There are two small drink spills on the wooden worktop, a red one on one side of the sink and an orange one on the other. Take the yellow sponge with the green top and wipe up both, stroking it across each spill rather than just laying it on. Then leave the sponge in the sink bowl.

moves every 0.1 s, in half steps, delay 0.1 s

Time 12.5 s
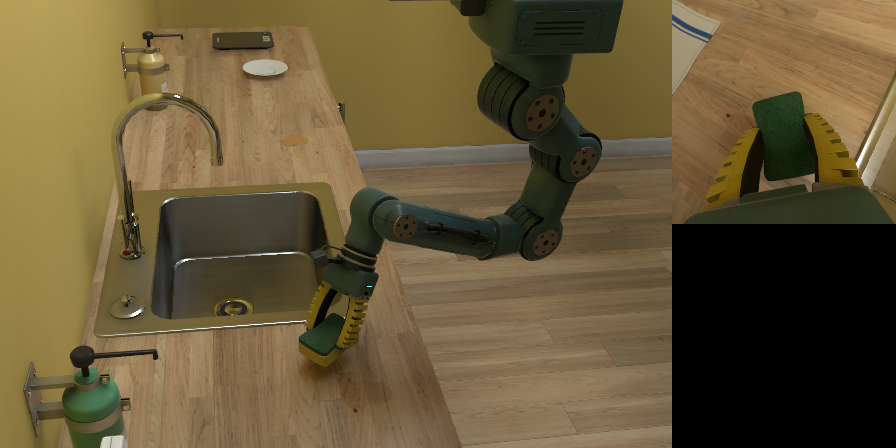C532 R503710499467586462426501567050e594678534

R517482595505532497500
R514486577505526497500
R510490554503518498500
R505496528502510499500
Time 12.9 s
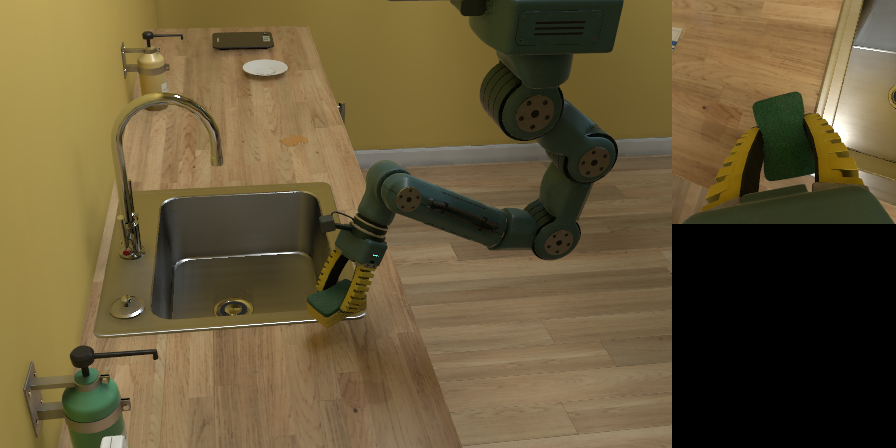C532 R507706517461588471441501581050e601676531

hold
hold
R500500500
hold
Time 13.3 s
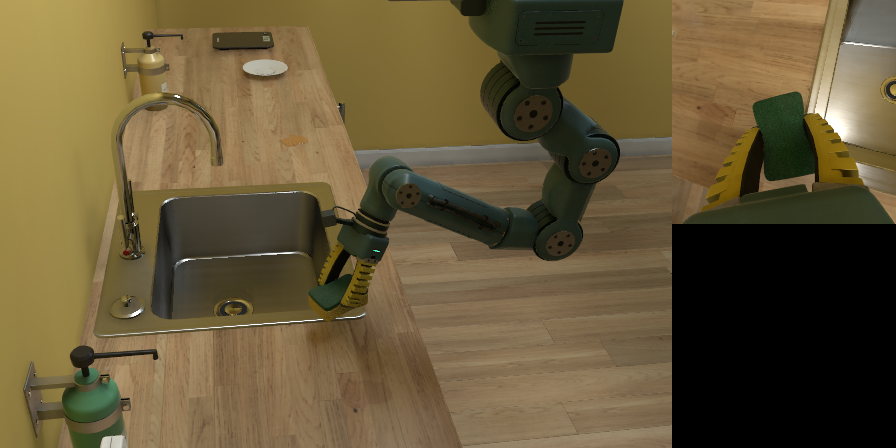C532 R507706519461588472443501582050e602676530

B500495500
B500485500
B500474500
B500464501
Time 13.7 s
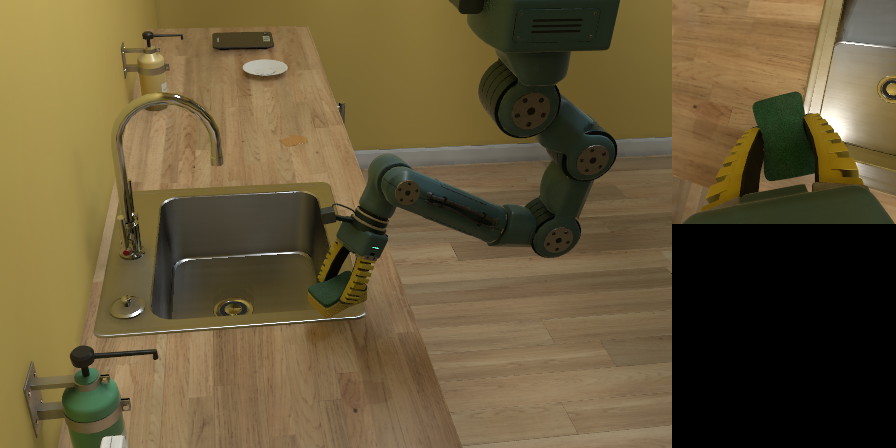C532 R506706525461588473443500582050e601676536

B500455501
B500448501
B501442501
B501438501
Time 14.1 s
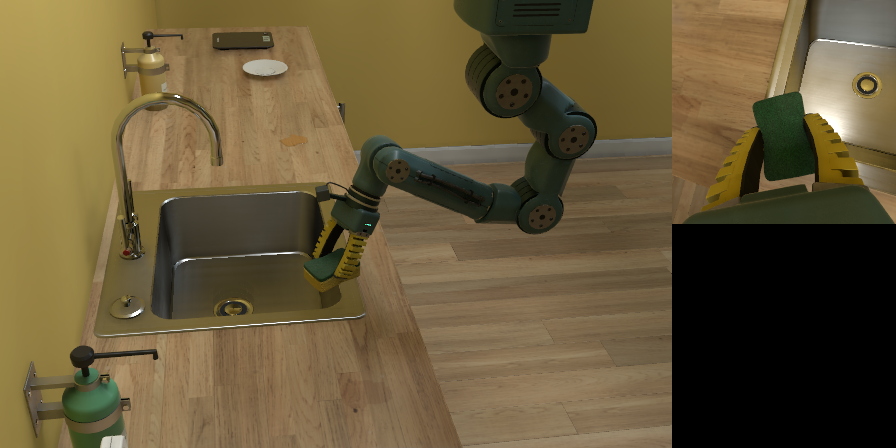C532 R504706544461588473443500582050e599676552

B500435501
B499435501
B500436501
B501438501
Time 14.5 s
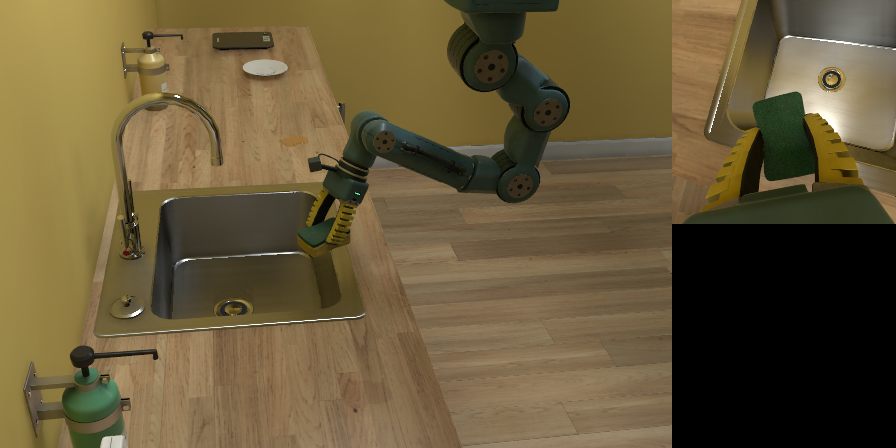C532 R499706576461588472443501582050e594676587

B500442501
B499448501
B500455501
B500464501
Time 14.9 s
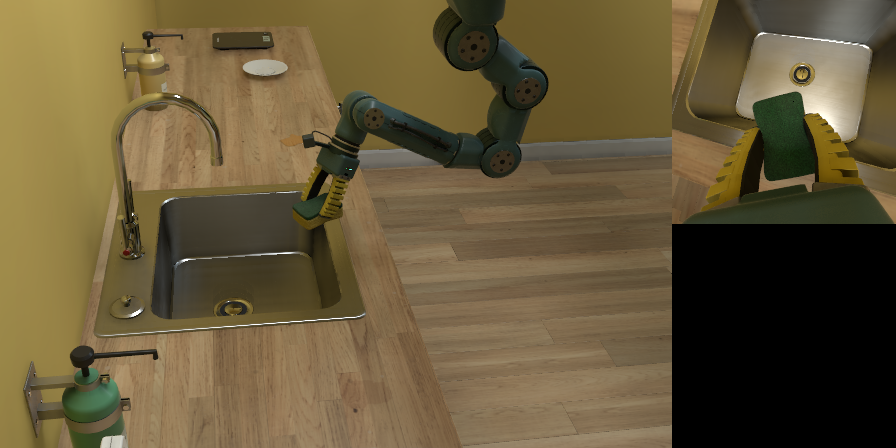C532 R496706597461588472442501582050e591676606

B499474501
B500484500
B501493500
hold
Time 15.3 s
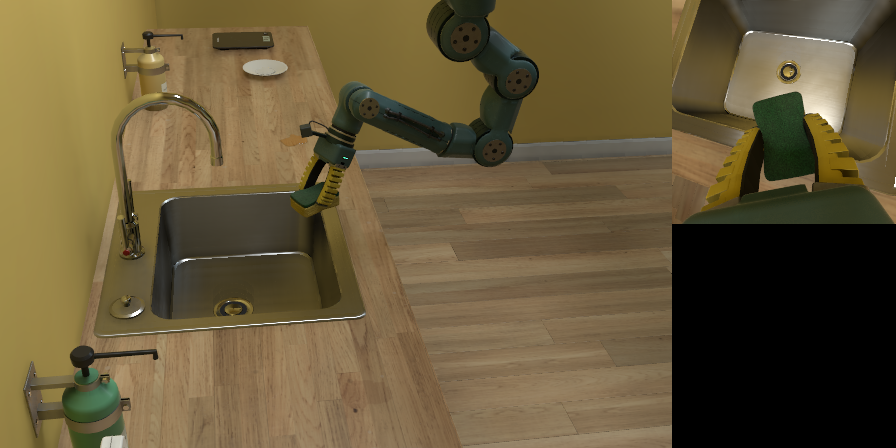C532 R495706608461588472442501582050e589676618

hold
hold
hold
R493502526500506500500
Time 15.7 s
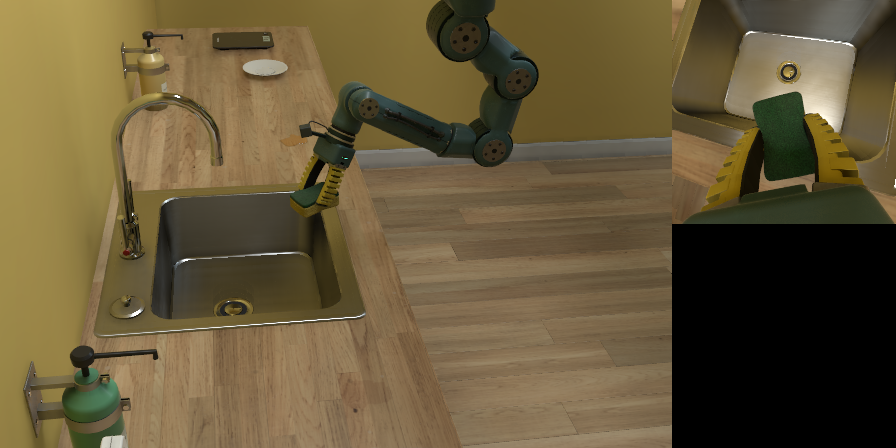C532 R495706607461588472442501582050e589676618

R487504557500514500500
R480504581501520502500
R477506595501522502500
R476506600501524502500
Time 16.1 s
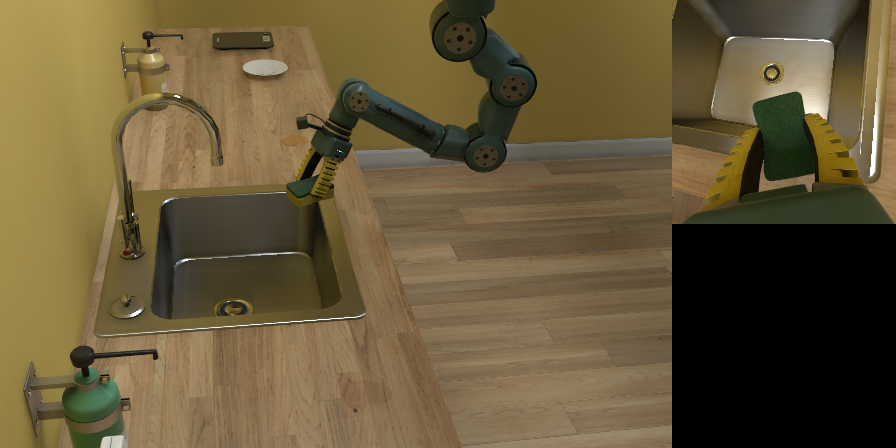C532 R491707621458588476452500588050e586677614

R477506602501524502500
R475508603501526502500
R474506604501526502500
R475506603501526502500
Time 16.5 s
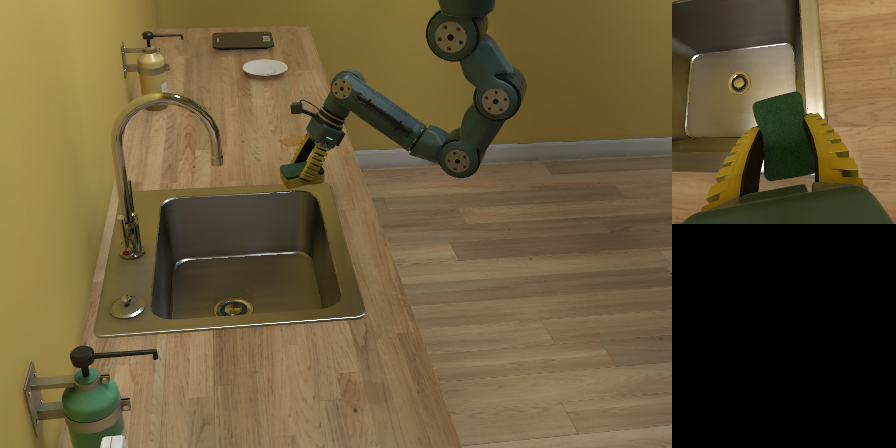C532 R486708643453587484469501595050e575679612

R477506602501526502500
R476506600501526502500
R474506602503526501500
R475506603503526501500
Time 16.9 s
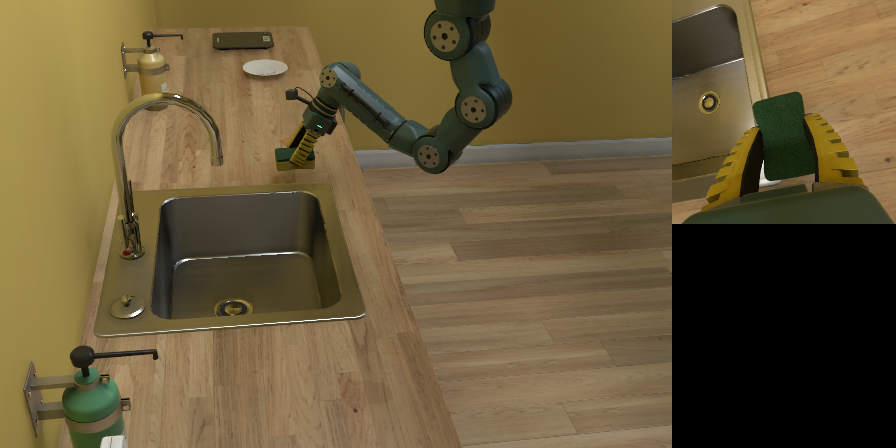C532 R481710666450586493487501599050e562680617

R475506603501524502500
R476510600501524502500
R479516594501522502500
R486528579503518501500
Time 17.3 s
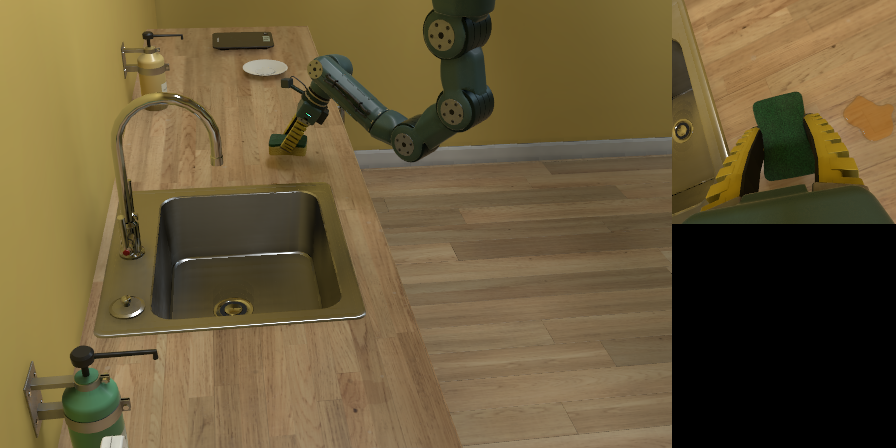C532 R476712689448586502505501600050e551679627

R492540568503512501500
R499544556
R503536551
R505520554500502500500
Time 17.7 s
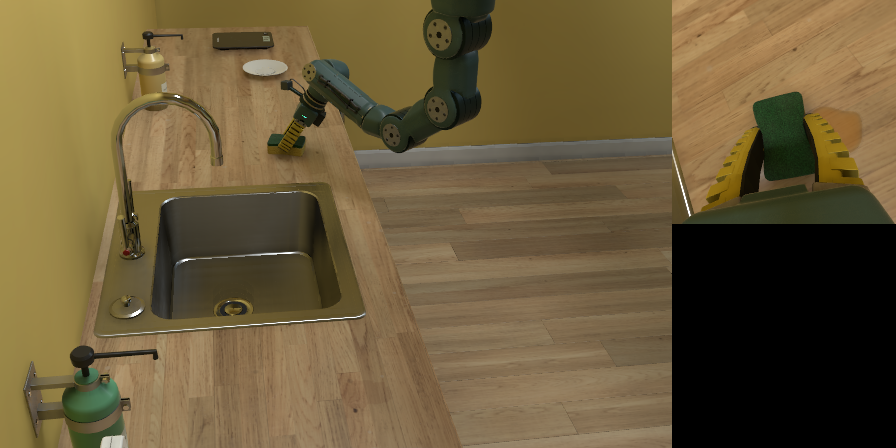C532 R475720703448585506512500599050e545677636

R507508560
R509504564
R511504563
R509502564
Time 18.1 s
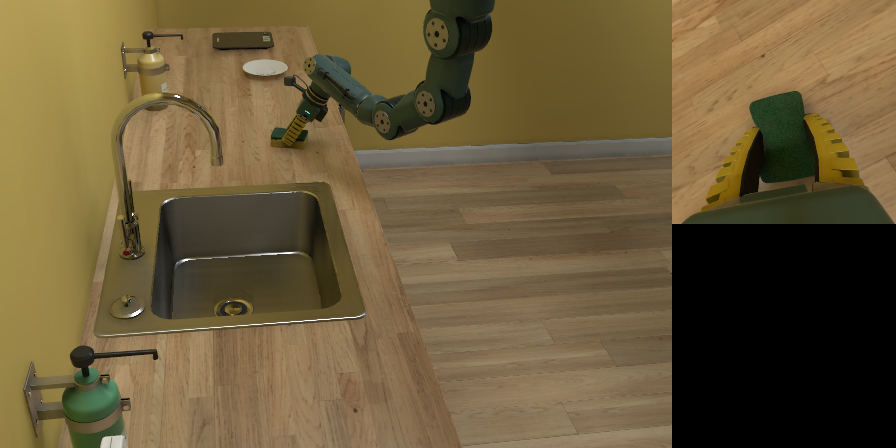C532 R476721717448585506512501599050e541674645

R509502567
R509502564
R510500558
R516502538
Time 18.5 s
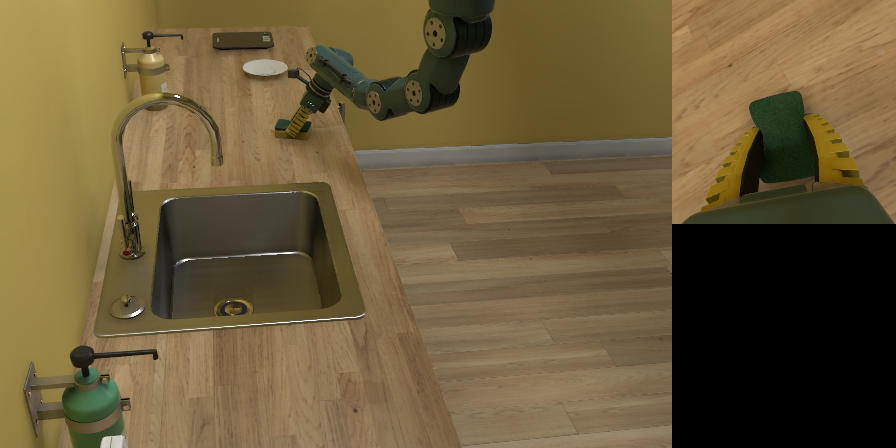C532 R478721732448585506512501599050e537666659

R517502508
R510504472
R499504445
R492504431
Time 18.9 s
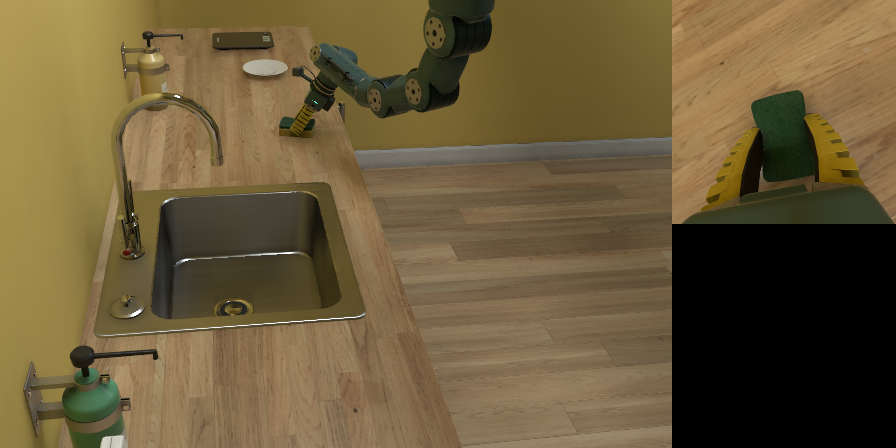C532 R480721731448585507513500599050e538667658

R491504429
R491502429
R491502429
R491502429
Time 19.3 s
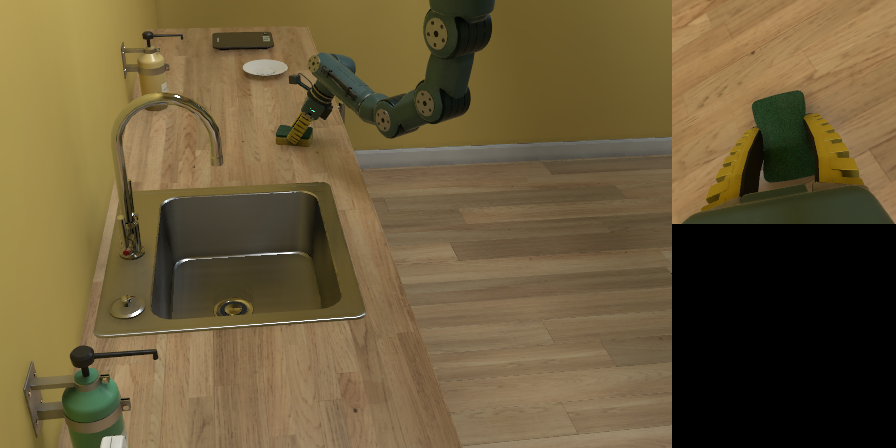C532 R479721714449585507513500599050e543675643

R490496432
R492472438
R493450442
R497444435500500500500
